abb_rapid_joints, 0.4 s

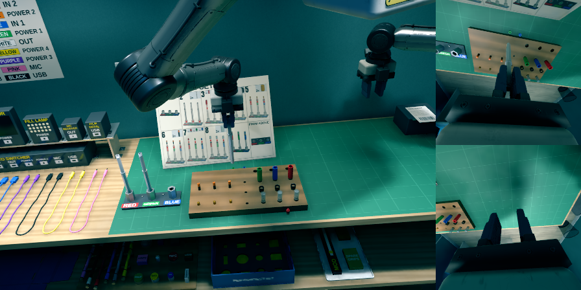R joints -25 32 -19 125 18 -89 55, 210 -260 249, 0 0 -100, -39 -92 0, 32. L joints 29 40 -73 103 40 -76 34, 361 186 226, 0 0 -100, -47 -88 0, 10. Torso joints 703. Base. Camera -465 608 770, 75 -34 -56, -47 -88 -9
T_ROB_R: MoveAbsJ [-25.4,31.6,-18.6,125.2,18.2,-89.3,54.5], vmax, fine, tool0;
T_ROB_R: g_MoveTo 32.4;
T_ROB_L: MoveAbsJ [29.1,39.9,-73.0,103.0,40.1,-76.4,34.2], vmax, fine, tool0;
T_ROB_L: g_MoveTo 10.4;
Set_torso [703.3];
Set_base [0.0,0.0,0.0];

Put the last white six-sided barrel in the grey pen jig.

T_ROB_R: MoveAbsJ [-25.4,31.6,-18.6,125.1,18.1,-89.3,54.5], vmax, fine, tool0;
T_ROB_L: MoveAbsJ [29.4,50.6,-71.2,101.2,46.8,-68.7,24.6], vmax, fine, tool0;
T_ROB_L: g_MoveTo 7.6;
Set_base [-0.1,-0.1,0.0];
